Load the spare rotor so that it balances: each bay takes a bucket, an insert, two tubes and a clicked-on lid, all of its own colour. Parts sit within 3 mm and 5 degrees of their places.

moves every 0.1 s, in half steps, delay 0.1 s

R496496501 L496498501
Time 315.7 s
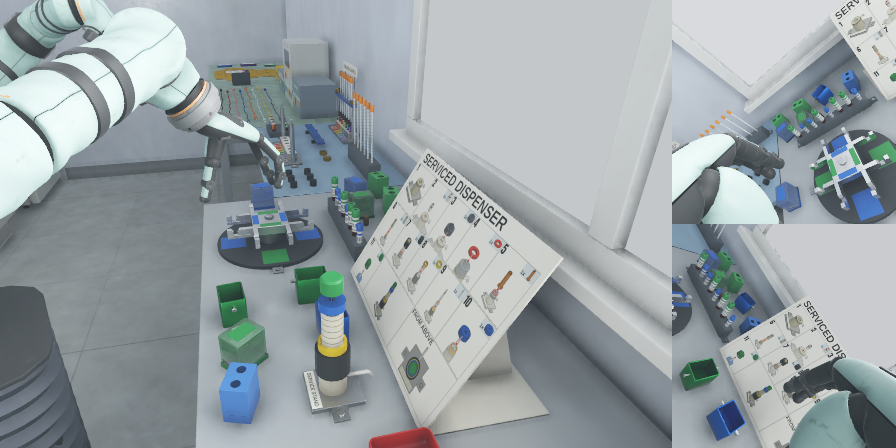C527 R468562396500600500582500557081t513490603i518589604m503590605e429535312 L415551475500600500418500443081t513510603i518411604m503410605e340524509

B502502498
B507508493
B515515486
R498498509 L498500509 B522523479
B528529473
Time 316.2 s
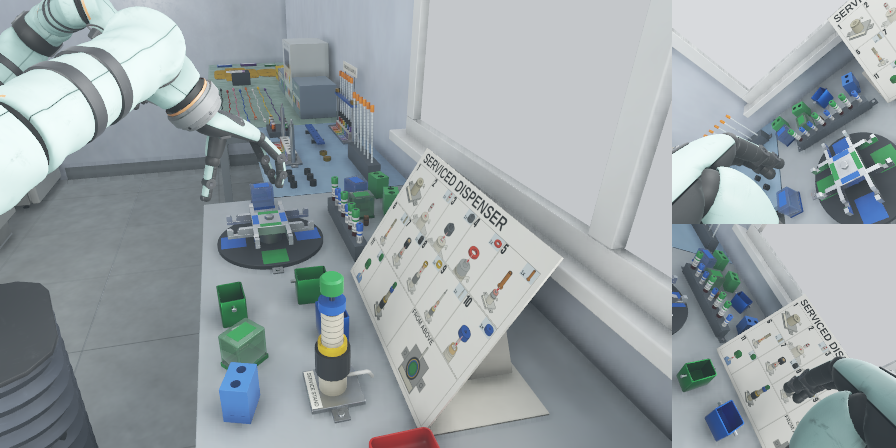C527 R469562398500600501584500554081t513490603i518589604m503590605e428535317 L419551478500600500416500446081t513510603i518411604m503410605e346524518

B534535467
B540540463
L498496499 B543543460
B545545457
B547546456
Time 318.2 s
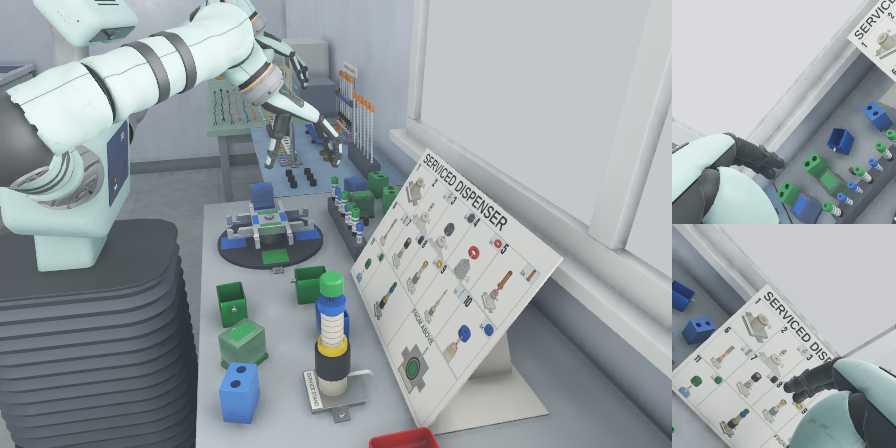C527 R487562422500600500598500520081t513490603i518589604m503590605e418535362 L470551516500600500402500480081t513510603i518411604m503410605e416524578

hold
hold
hold
L497500497500502500500m500501500
L504518476500510500500t500495501i500505501m500505500
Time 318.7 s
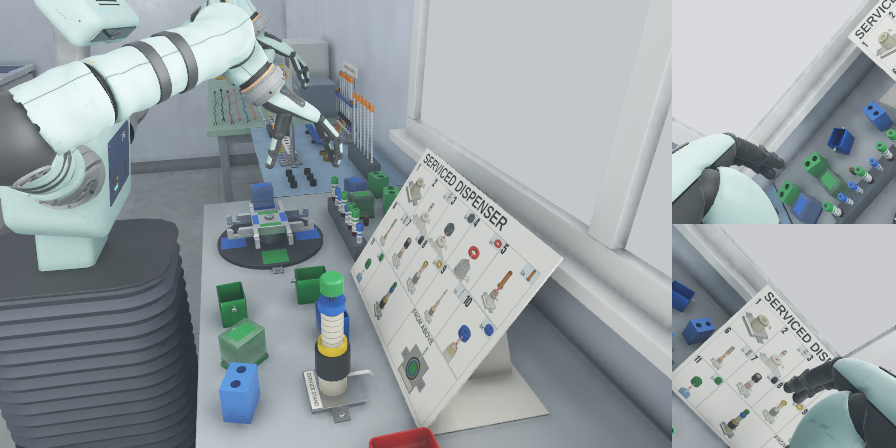C527 R487562422500600500598500520081t513490603i518589604m503590605e418535361 L470551516500600500402500481081t513510603i518411604m503411605e416524578

L512540449500520500500
L517560423500534500500i500505501m500505500
L520572404500548500500t500494501i500503501m500501500
L522576395498556499500t500485502i500509502m500504501
L522578395498562499500t500496501i500502500m500501500
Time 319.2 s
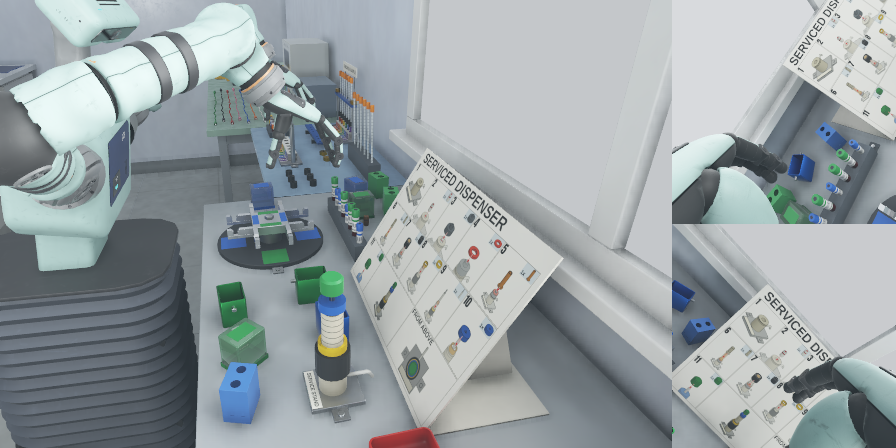C527 R487562422500600500598500520081t513490603i518589604m503590605e418535361 L475568494499600501401499517071t513501605i518419606m503416605e430538568

L521578397498568499500t500490501i500506501m500504500
L521578397498570499500t500507499i500496499m500500499e549614442
L521580397498570499500e539612428
L522580395498570499500m500499500
L522580395498568499500i500498499
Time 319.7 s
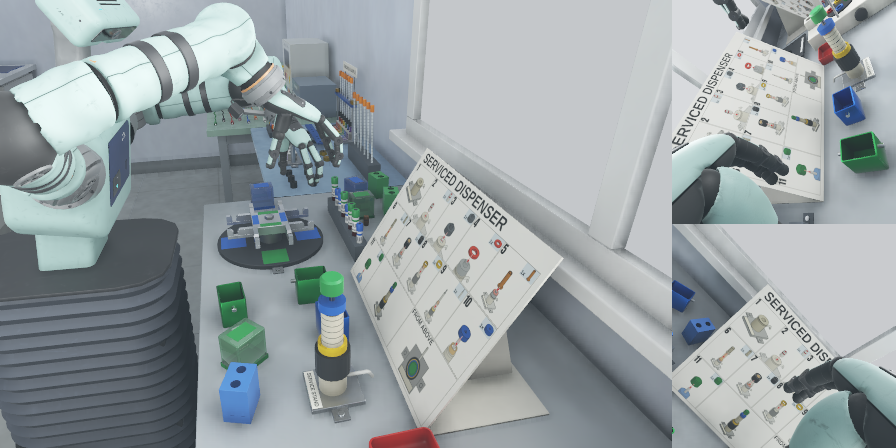C527 R487562422500600500598500520081t513490603i518589604m503590605e418535361 L482590465499600501432499573071t513502605i518418606m504418605e442565549

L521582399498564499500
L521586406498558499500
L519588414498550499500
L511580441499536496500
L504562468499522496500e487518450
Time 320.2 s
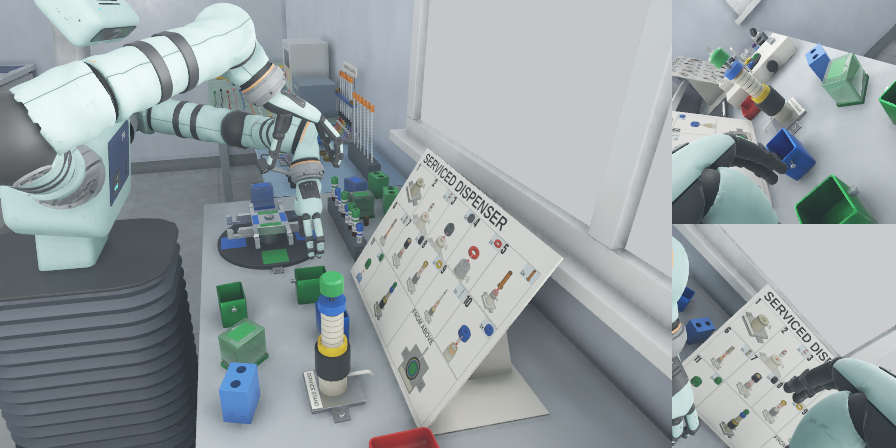C527 R487562422500600500598500520081t513490603i518589604m503590605e418535362 L487614441499600501475499597073t513503605i518418605m504418605e440580522

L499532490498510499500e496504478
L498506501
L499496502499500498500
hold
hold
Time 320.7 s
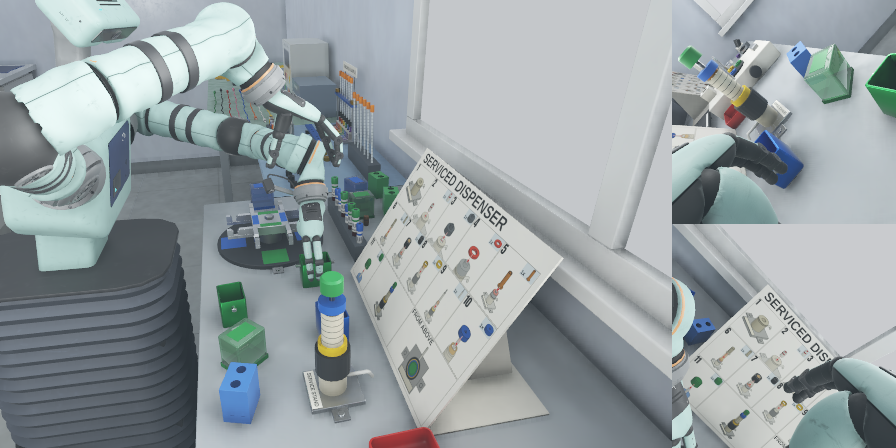C527 R487562423500600500598500520081t513490603i518589604m503590605e418535362 L487619439500600500479500598073t513503605i518418605m504418605e440580519

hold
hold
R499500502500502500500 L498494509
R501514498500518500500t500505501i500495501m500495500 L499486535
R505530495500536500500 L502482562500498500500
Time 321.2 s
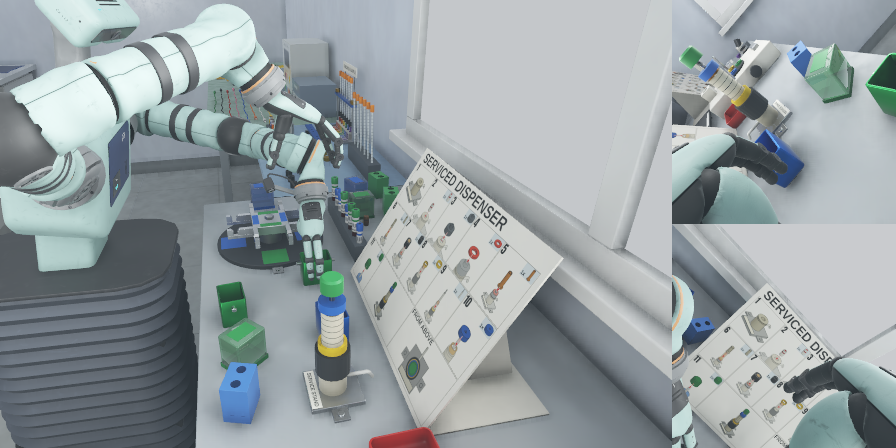C527 R488564422500600501599500514081t513490604i518588605m503589605e418535362 L488618442500600500479500598073t513503605i518418605m504418605e440581523

R507540494500554500500t500504501i500495501m500495500 L502496570
R508546492498566501500t500505501m500499500 L502510562500498500500
R508544490498570499500t500515502i500491502m500496501 L499508537
R507542488499572498500t500504501i500498500m500499500
R507540488499574498500t500511501i500493501m500495500e545478544
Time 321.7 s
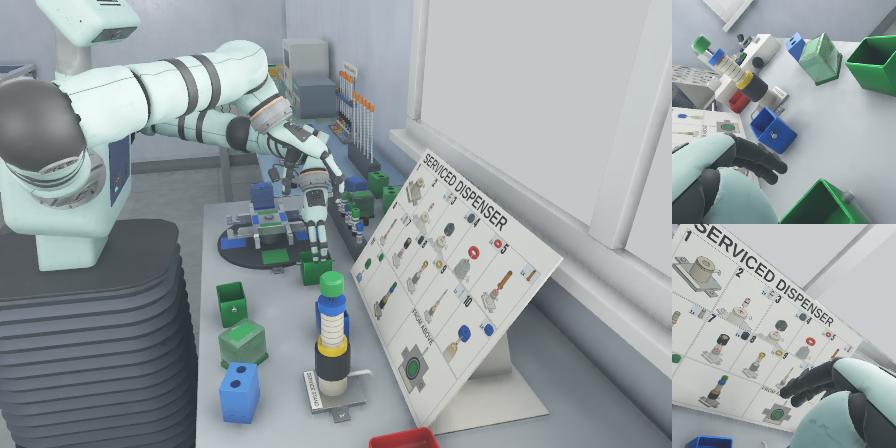C527 R490577419500600500589500455065t513503606i518579607m503583606e426532367 L489619454500600500477500597073t513503605i518418605m504418605e441584535

R506538490500574500500t500493499i500504499m500500499e546476550
R507534494500572500500t500502500i500499500m500498500
R507534494498572501500t500492498i500504499m500501500
R506534492498572501500m500501500
R504534493500572500500i500503499
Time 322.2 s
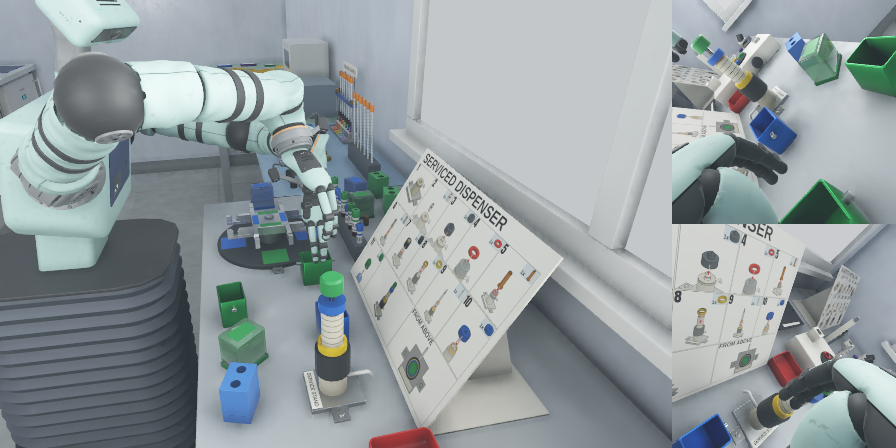C527 R493588416500600500539500408070t513499605i518581606m503582605e438529380 L489619454500600500478500597073t513503605i518418605m504418605e441583535

R504534493500572500500
R506534492498572499500t500499500
R506534492498572499500
R507534494500572500500
R506536492500572500500
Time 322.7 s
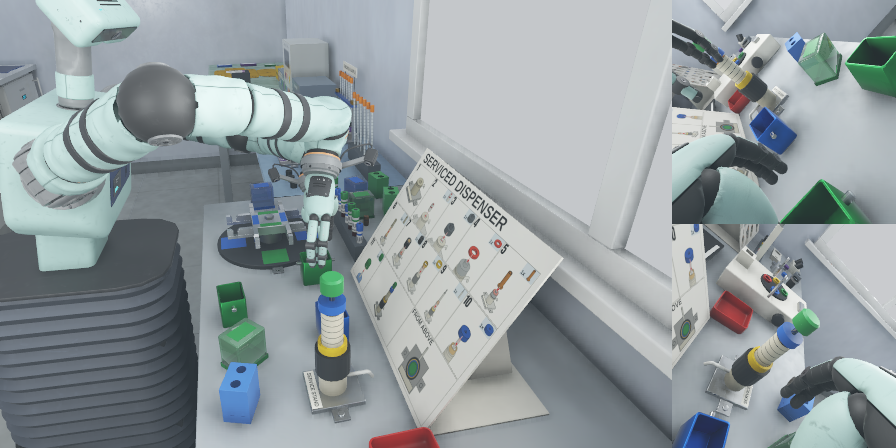C527 R495598414500600500470500405074t512496604i518582605m503582605e449534390 L489619454500600500478500597073t513503605i518418605m504418605e441583535

R506538492500572500500
R506540492499572498500
R504542493499572498500
R503546495500570500500
R503548495500566500500
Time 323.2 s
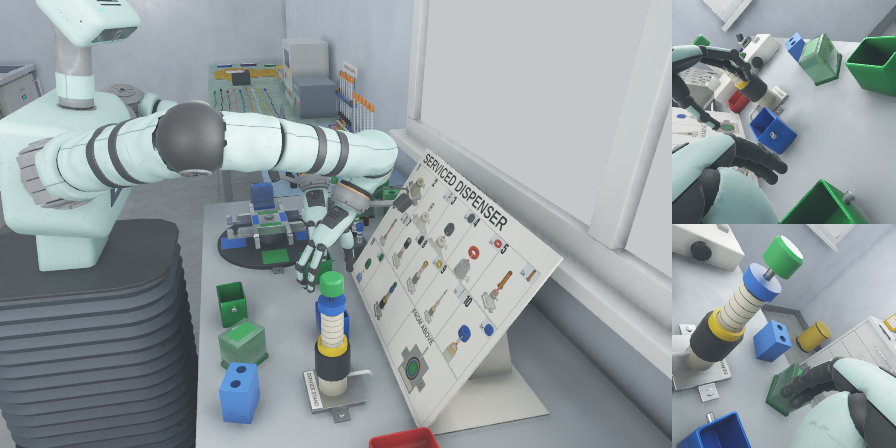C527 R498611411499600500416499446074t512496604i518582605m503582605e456547392 L489619454500600500478500597073t513503605i518418605m504418605e441583535

R501542496499552498500
R498532499499536498500
R496516501502518499500
hold
hold
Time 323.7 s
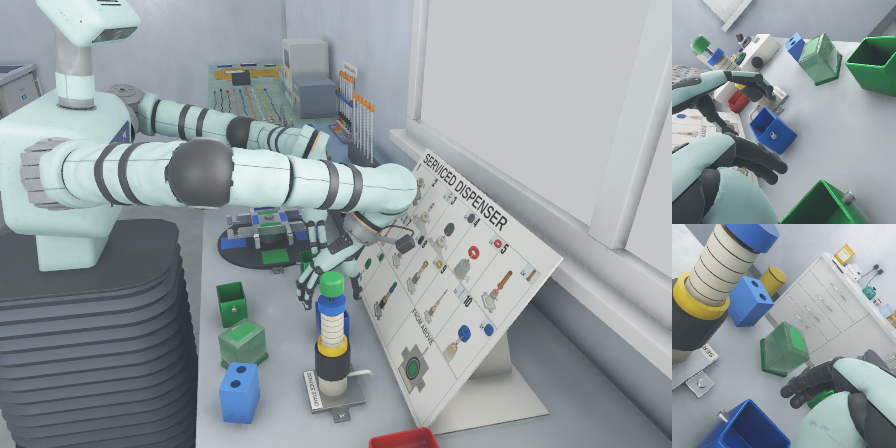C527 R498619411499600500404499473074t512496604i518582605m503582605e457555391 L489619454500600500478500597073t513503605i518418605m504418605e441583535

hold
hold
hold
R495494503 L494494502
hold
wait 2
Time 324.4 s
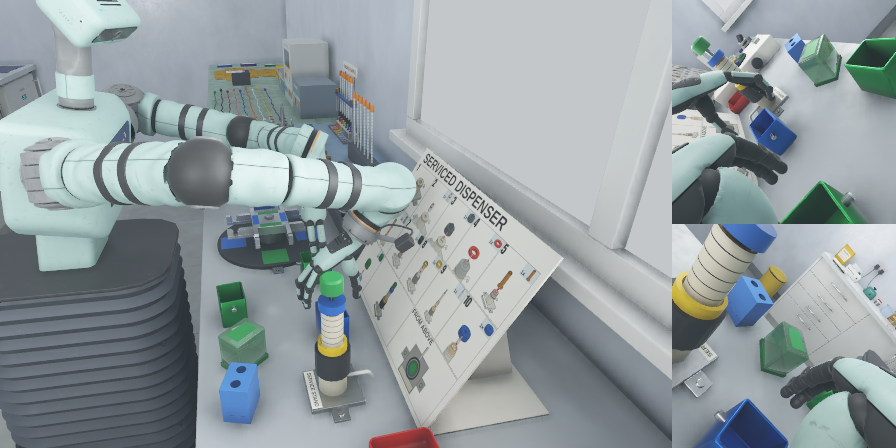C527 R498618411500600500404500473074t512496604i518582605m503582605e457555391 L488618454500600500478500597073t513503605i518418605m504418605e441583535

L500514508t500497500i500505500m500505500
L501530512t500492500i500510500m500510500
L501528510t500490500i500512500m500512500
L498516507t500491499i500512500m500512500
L497506503t500491499i500512500m500512500
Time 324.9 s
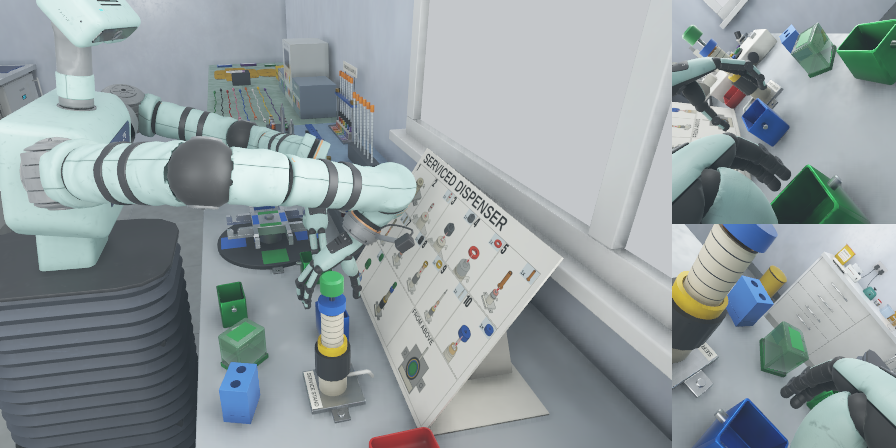C527 R498618411499600500404500473074t512496604i518582605m503582605e457555391 L489624456500600500478500597052t513494605i518430605m504430605e441587536

Lt500491500i500507500m500510500
Lt500490500i500498500m500505500
Lt500496500i500502500m500500499
L496492501t500489499i500507499m500502499
L496482501t501483497i500513498m500507498
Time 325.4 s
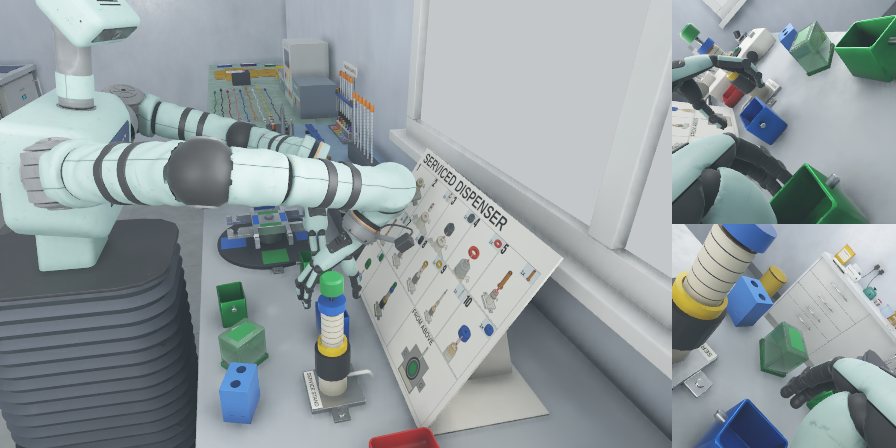C527 R498618411499600500404500473074t512496604i518582605m503582605e457555391 L489624456500600500478500597042t513489605i518434606m503434605e441587536

L497460503t501482497
L494436508t501480496i499514497m500509498
L482414527
L466408552
L451432581
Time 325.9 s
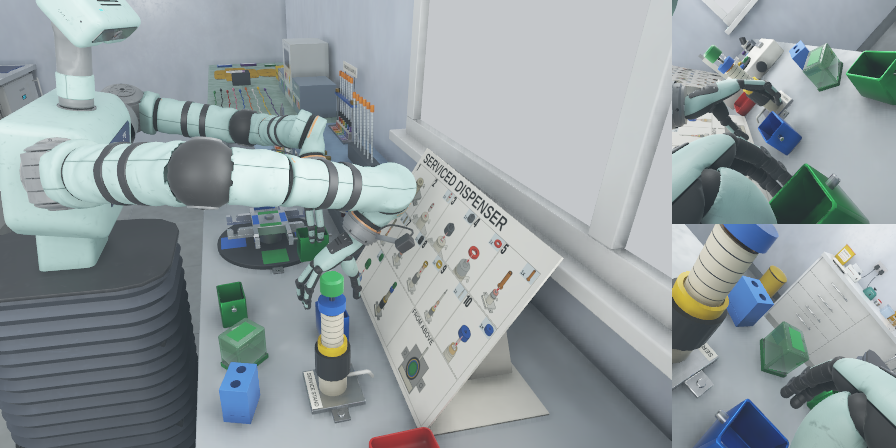C527 R498618411499600500404500473074t512496604i518582605m503582605e457555391 L486607461501600500477500597041t513489604i517436605m503435605e442579544

L440462603e482490612
L435484614
L433494615
L433498613501498504500
L433498613
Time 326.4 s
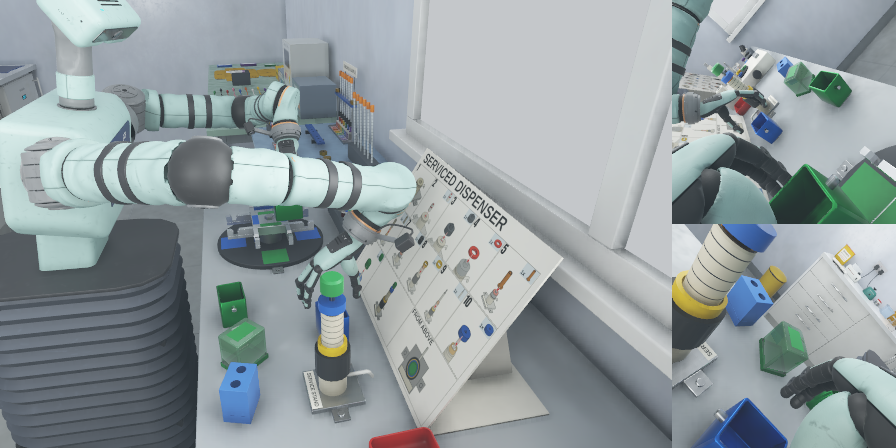C527 R498618411499600500404500473074t512496604i518582605m503582605e457555391 L469603491501600500476501597041t513489604i517436605m503435605e432578576

L432500611
L436502604
L452514579
L471522547
L487516522
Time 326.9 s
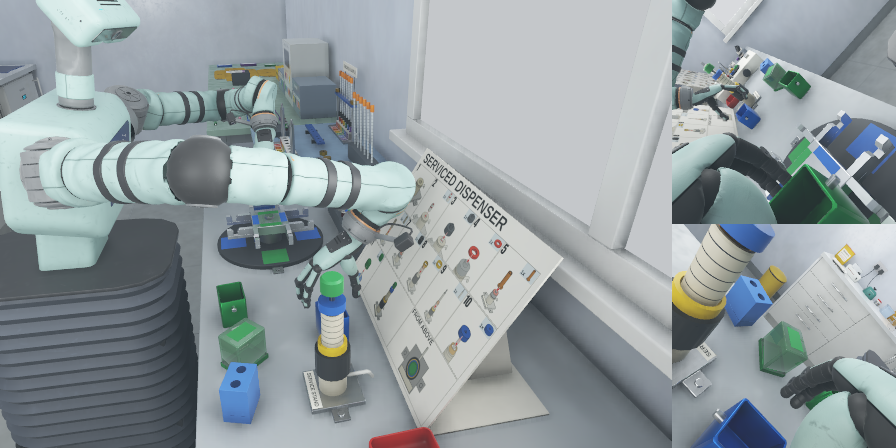C527 R498618411500600500404500473074t512496604i518582605m503582605e457555391 L456606514500600500476500597041t513489604i517436605m503435605e415580597

L495504505
hold
hold
L499498498500502500500
L501502496
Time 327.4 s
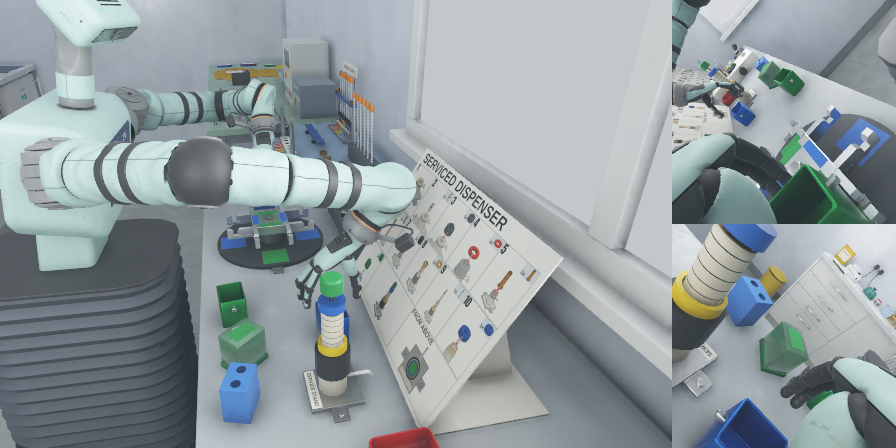C527 R498618411500600500404500473074t512496604i518582605m503582605e457555391 L456607515500600500477500597041t513489604i517436605m503435605e414580597

L499510498500502500500
L498520499
L498530499
L498536501
L498538501
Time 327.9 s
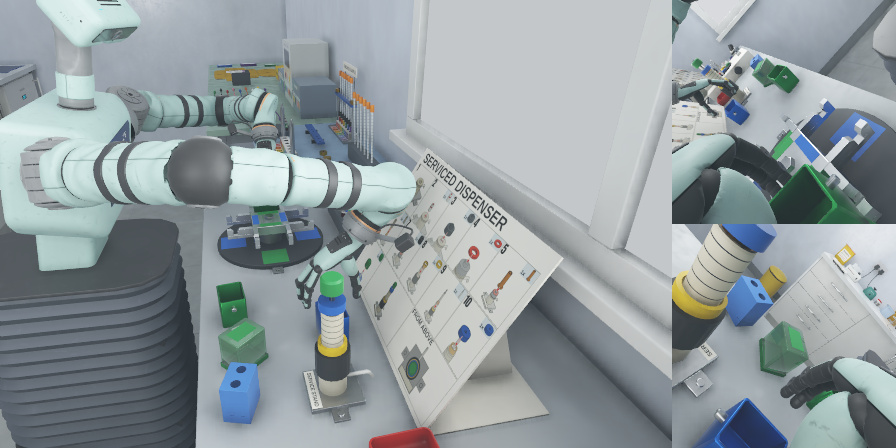C527 R498618411499600500404500473074t512496604i518582605m503582605e457555391 L456614514499600500478500598041t513489604i517436605m503435605e413585597

L496538501
L496530501
L498520501
L498510501
hold
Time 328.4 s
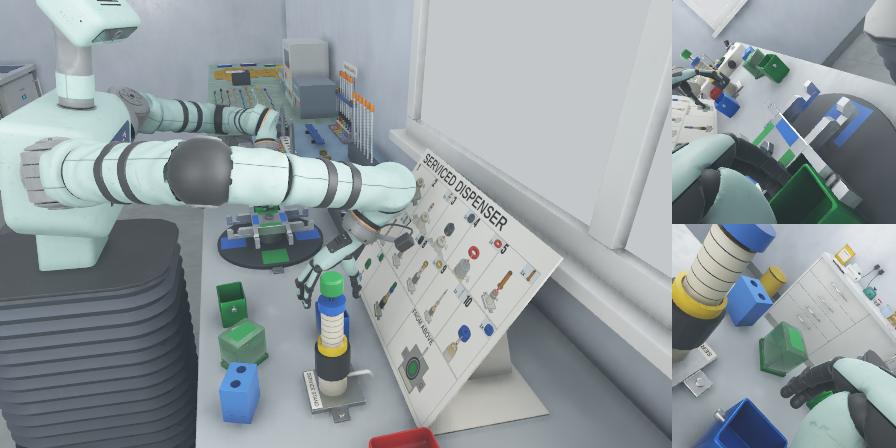C527 R498618411500600500404500473074t512496604i518582605m503582605e457555391 L456622514500600500478500597041t513489604i517436605m503435605e412590596

hold
R498516501t500503500i500497500m500497500 Lt500485498i500510499m500506499
R500532500t500509500i500491500m500491500 Lt500495500i500503500m500502500
R498526501t500512500i500487500m500488500e507528504 L498496499t500501500i500499500m500499500
R498514501t500512500i500488500m500488500 L498494499t500501500i500499500m500499500
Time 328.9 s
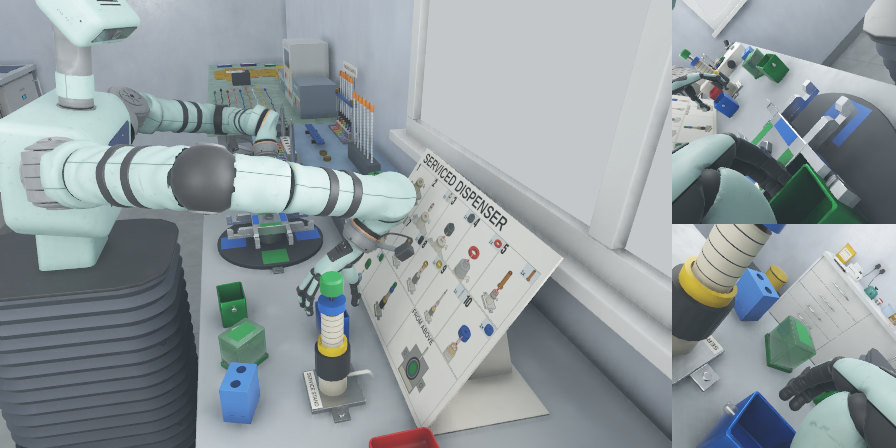C527 R498623411499600500404499473059t513503605i518574605m503575605e458559391 L456622514500600500478500597043t513490605i517435605m503435606e412590596

R498506499t500512500i500488500m500488500 L498492501t500501500i500498500m500498500
Rt500511500i500495500m500489500 L498484501t500502500i500498500m500497500e501502498
R496498501t500504500i500501500m500495500 L501462502500494500500t500505500i500494500m500493500
Ri500498500m500500499 L508442508500484500500t500510500i500489500m500489500
R496492501t500511499i500492499m500498499 L534434526500470500500t500508500i500489500m500490500
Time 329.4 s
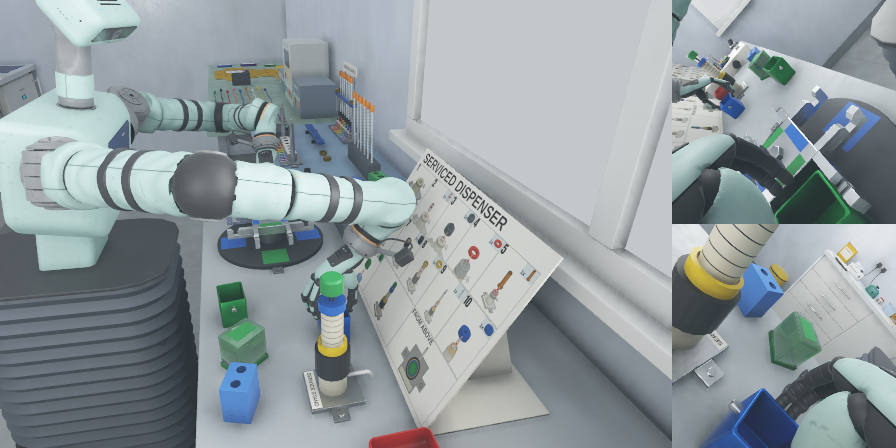C527 R498625411500600500404500473044t513511605i518567605m503566606e458559391 L457614515500600500472500596055t513495605i518428606m503428606e413586597

R496482501t501519496i500487498m500495498 L562434546500458500500
R497462503t501519496 L582450559499448498500
R492440508t501520496i499487498m500492498 L592470567499440498500
R473422532500502500500i499486498 L595484570500434500500
R454418560 L595494570501432498500
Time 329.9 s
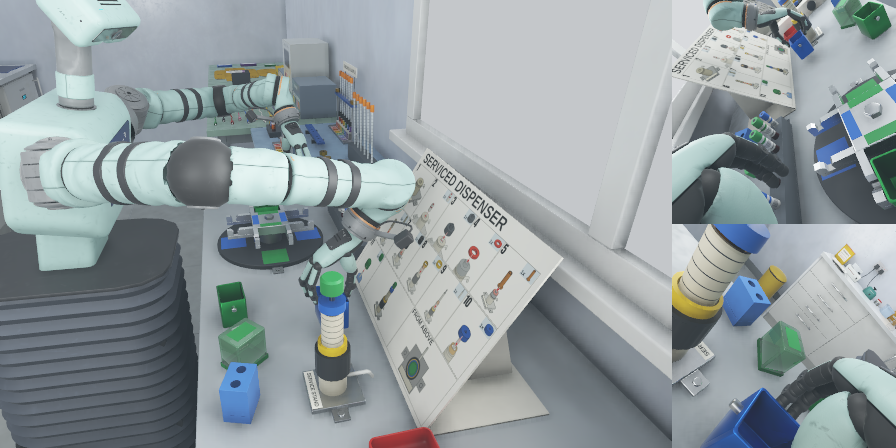C527 R496613414500600500404500473041t513512604i518566605m503566605e456552390 L480604531499600499429500570067t513501605i518421605m503422606e413576598

R436434581 L594498568501430498500
R426456596 L594498568501428498500
R424478603500502500500 L596498568501428498500
R424490605 L597500570501430498500
R422494603501502502500e526542535 L597504570501432498500
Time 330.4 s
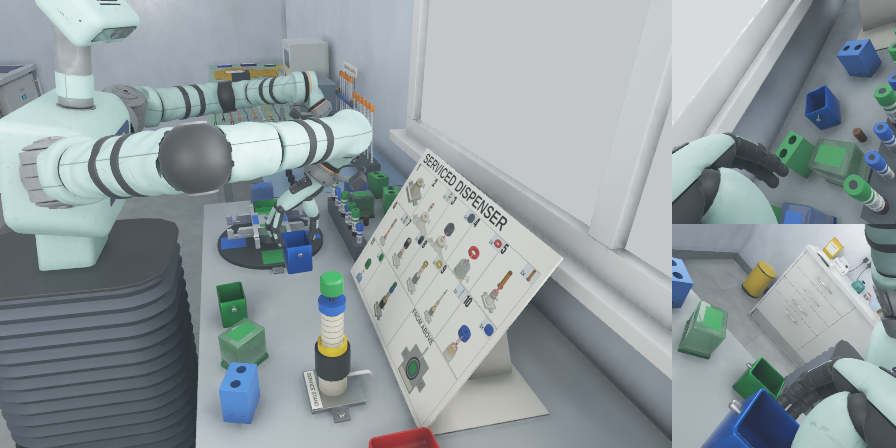C527 R478603440501600499403501474041t512512604i518565605m503566605e457551392 L506603550499600499401499511067t513501605i518421605m503422606e421572592

R420496604 L596510568503436497500
R420498606502502501500 L589526563504444499500
R420498606 L576542552502452499500
R420498604502502501500 L546550533503466497500
R420498604 L519548516503480497500
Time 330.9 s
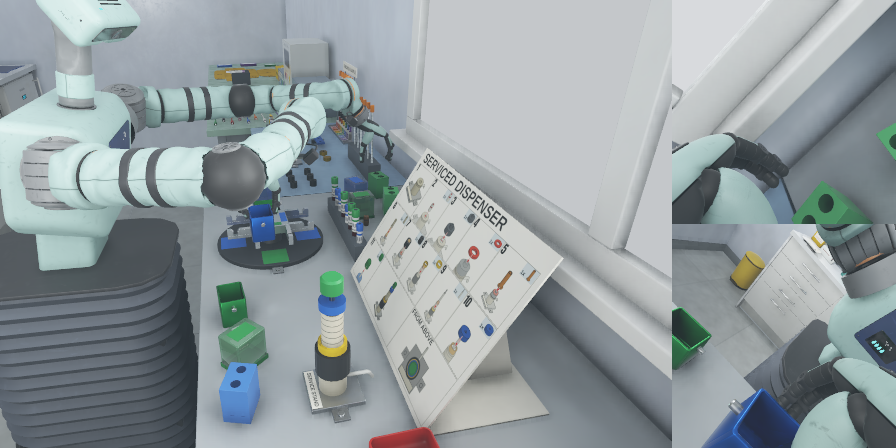C527 R457603468501600499403501475041t512512604i518565605m503566605e464563407 L528612565499600499407499464067t513501605i518421605m503421606e434573574

R422498603502504501500 L503530505503490497500
R426502596
R444514571 L496500499
R464522545 L495498497500500500500
R482516519
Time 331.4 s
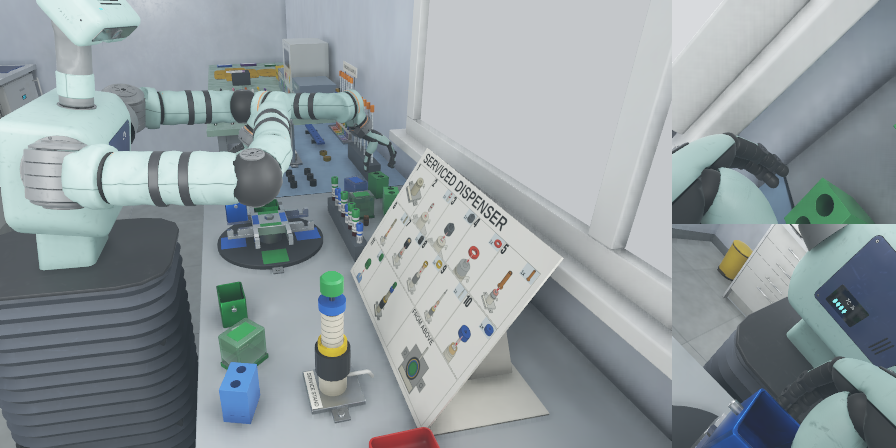C527 R442606490501600499403501476041t512512604i518565606m503566605e466572428 L529616566500600500408500460067t513501605i518421605m503421606e434575573

R493504504
hold
hold
hold
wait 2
R499498496 L497496497
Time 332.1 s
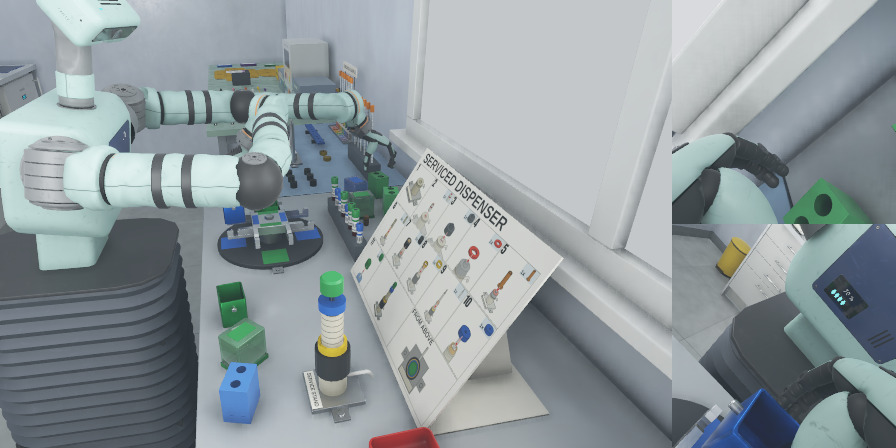C527 R441607491500600500403500477041t512512604i518565606m503566605e466573428 L529616565500600500408500460067t513501605i518421605m503421606e434575573

hold
hold
L495496497
hold
R495498497498500501500
R495500497
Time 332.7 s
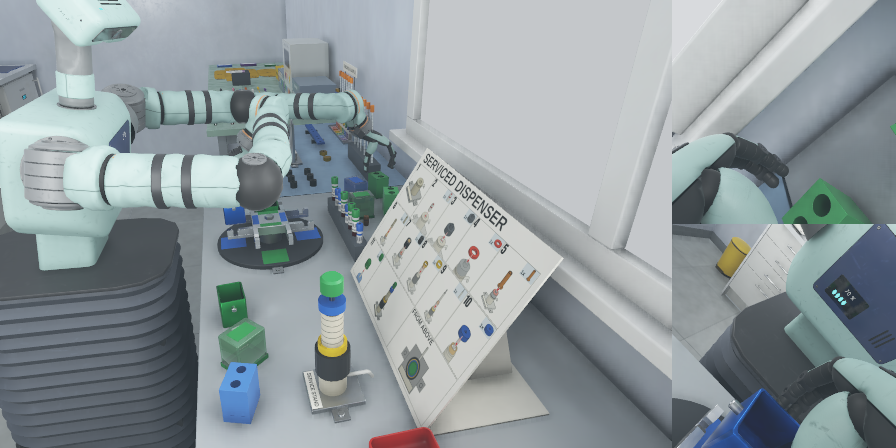C527 R441607491500600500403500477041t512512604i518565605m503566605e466573428 L529616565500600500408500460067t513501605i518421605m503421606e434575573

R495506497
R495514497
R497524497
R498534499
R498538499
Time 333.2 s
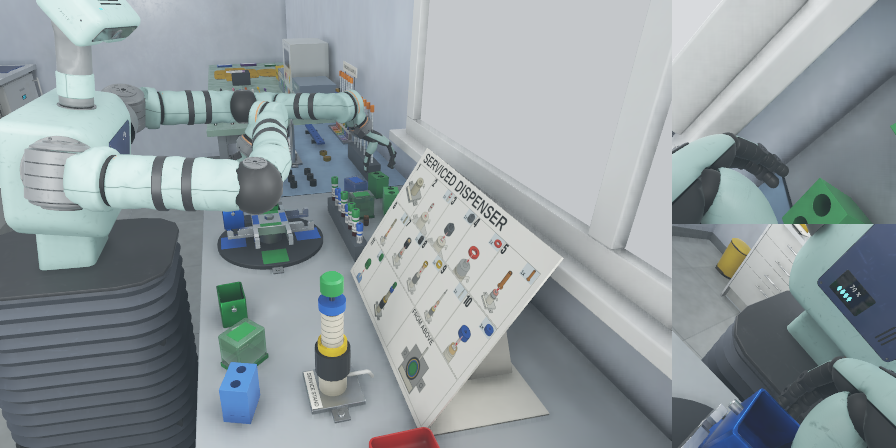C527 R440612490500600499403500477041t512512604i518565605m503566605e465576428 L529616565500600500408500460067t513501605i518421605m503421606e434575573

R498538499500500500500
R498534499e498528501
R498526499
R498516499
hold
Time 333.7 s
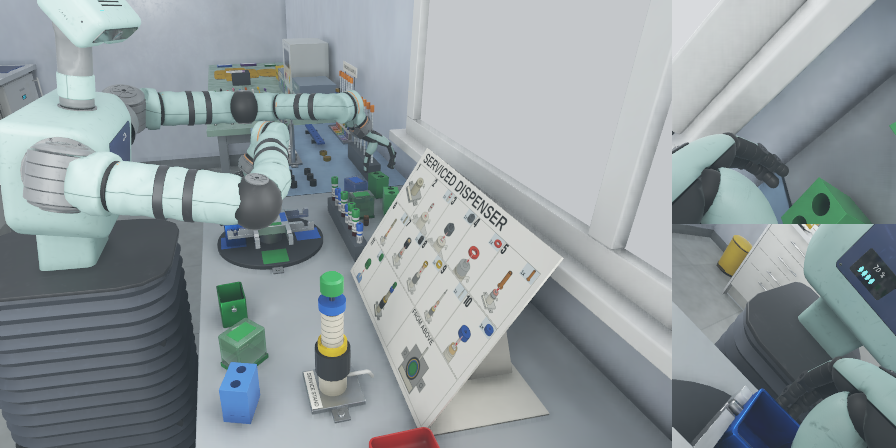C527 R441622490500600499403499477041t512512604i518565606m503566605e465582427 L529616565500600500408500460067t513501605i518421605m503421606e434575573

hold
hold
hold
Rt501510499i500493499m500496500 L496516499t500495500i500505500m500505500
R498496499t500499500i500499500m500499500 L496532499t500489500i500511500m500511500
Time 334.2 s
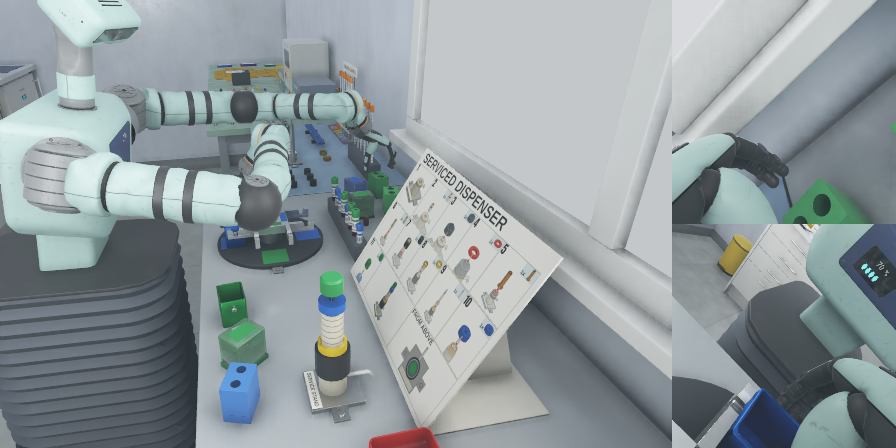C527 R440622490500600499403499477041t512512604i518565606m503566605e465582427 L529618565500600500408500460065t513500605i518422605m503422606e434576573

Ri500501500m500501500 L496528499t500489500i500511500m500512500
R498494499t500499500i500502500m500502500 L496516499t500489500i500511500m500512500
R498492499t500499500i500503500m500503500 Lt500490500i500512500m500513500
R499486496500502500500t500498500i500503500m500503500 Lt500490500i500511500m500506500
R500466485500506500500t500492500i500508500m500508500 Lt500494500i500506500m500506500
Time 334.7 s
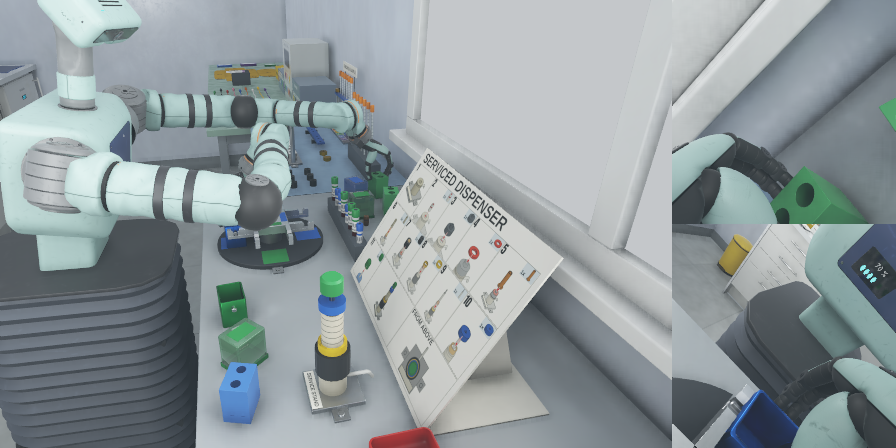C527 R441621490500600499403499477047t512509604i518568606m503569605e465582427 L529623565500600500408500460035t513487605i518438606m503439606e434578573

R504448468500514500500t500488500i500513500m500513500 Lt500497499i500502499m501502499
R513454430500526500500t500485500i500515500m500516500 L497492497t501491498i500505498m501504498
R521472393500538500500 L497482497t501484497i500509498m501506498
R525488374501548502500i500506500 L497458495500504500500t501483497i500510498m500506498
R526496369501556502500 L492432494500514500500t501482497i500511498m500507498
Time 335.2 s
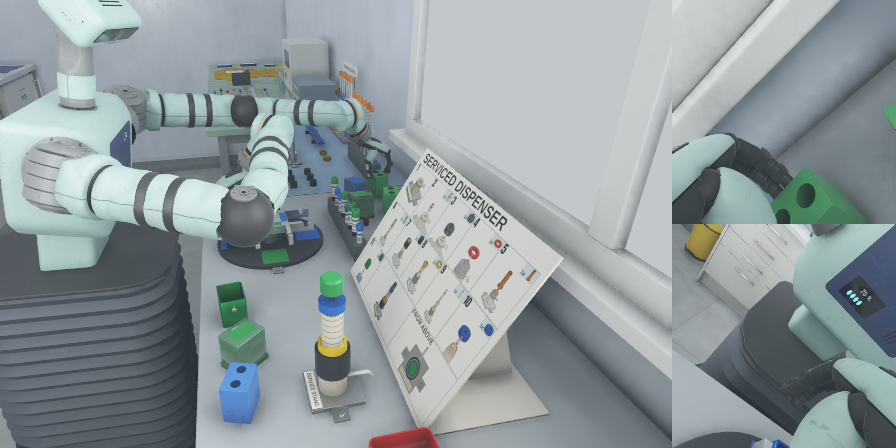C527 R445612469499600500400499506080t512493604i518585605m503586605e461580400 L529619565500600500408500461034t513486605i518439605m504439606e434577574

R526498369498560501500 L478404487500528500500m500508498
R524498372498562501500e407488357 L463388477500540500500
R525498374498566501500 L438396462500552500500
R526498371498568501500 L415420446500560500500e459476556
R526498371498568501500 L398452436498566501500
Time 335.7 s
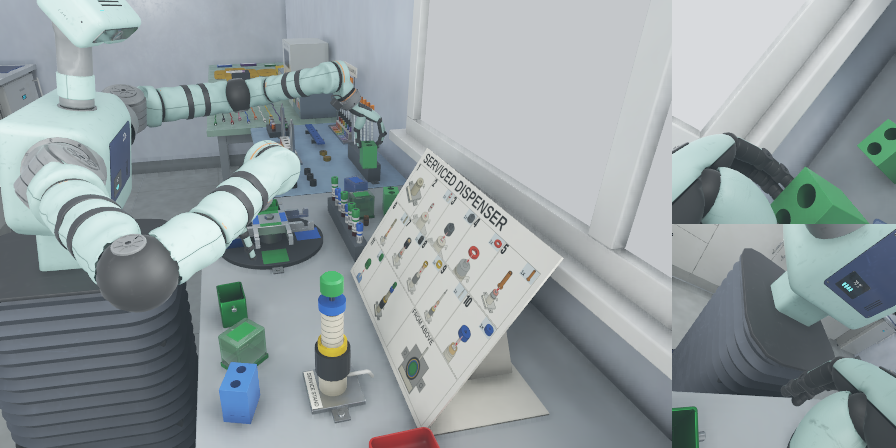C527 R453612430499600501426499567081t512492604i518585606m503586605e433574361 L514593555501600501400501507034t513486605i518440605m504440606e427568586

R526498371498568501500 L390478430499568502500
R526500371498566501500 L389492426499570502500
R527498373498564501500 L388498426499572502500
R527496373496562499500e450368538 L388500426499572502500
R527494373495558497500 L388500426499572502500
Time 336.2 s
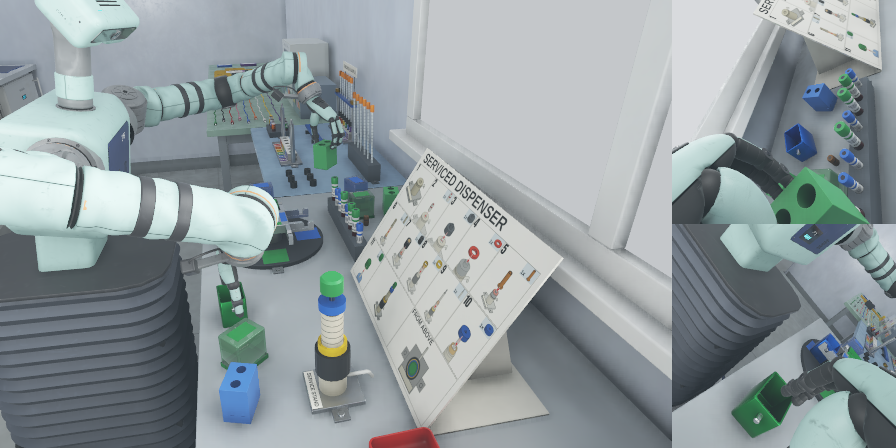C527 R460612398499600501472499596080t512492604i518585606m503586605e407537358 L487592536501600501421500562034t513486605i518440605m504440606e416571597

R525498374498550499500 L389500426499568502500
R522504380498544501500 L389506424499564504500
R516516411498532501500 L394524427499558504500
R509526448500520500500 L407540438499548502500
R503518481 L438550460497534503500
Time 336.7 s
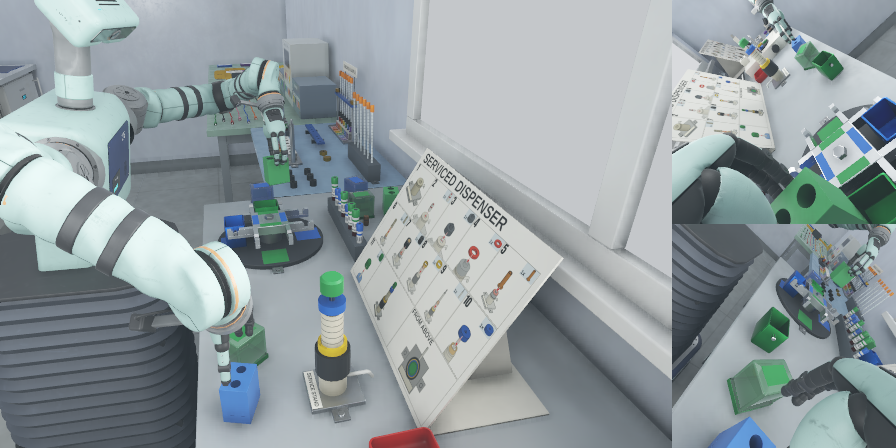C527 R466616371500600501508499600080t512492604i518585606m503586605e405535358 L459597517501600501466500594034t513486605i518440605m504440606e414576598

R498504499 L468550481497522503500e502548491
R497496503498500499500 L486530495499512502500e502532493
L494508500e503512495
hold
hold
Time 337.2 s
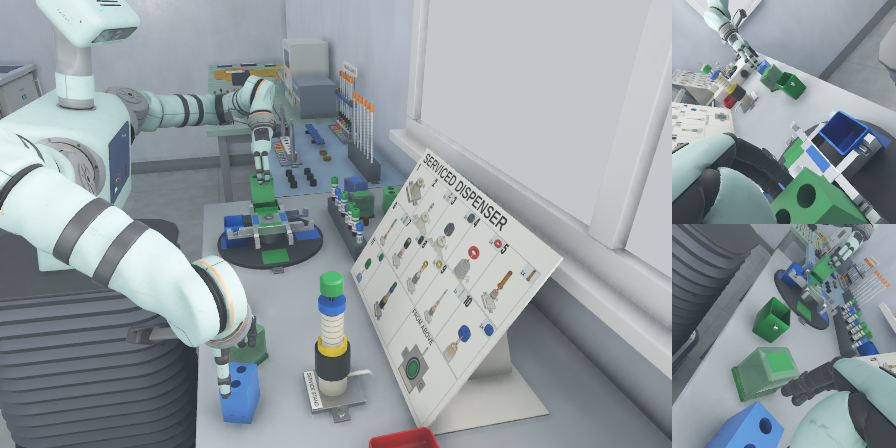C527 R466616370500600500509500600080t512492604i518585606m503586605e405536358 L455604515500600500477500597034t513486605i518440605m504440606e415582596

hold
hold
R497496505 L499498504
R498494507 L499498504
R497494505
